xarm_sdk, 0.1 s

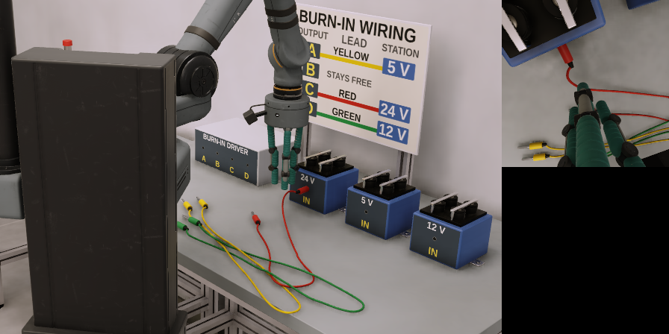R 435 -253 93, -1 0 -100, -34 -94 0, 30. Base. Camera -1165 -373 714, 93 12 -35, 13 -99 3
arm.set_servo_cartesian([434.6, -253.1, 92.9, 179.8, 0.3, -19.8])
arm.set_gripper_position(197)
base.move(0.0, 0.0, 0.0)

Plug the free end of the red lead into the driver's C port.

arm.set_servo_cartesian([424.9, -244.6, 87.4, 179.8, 0.3, -10.8])
base.move(-0.1, -0.2, 0.0)
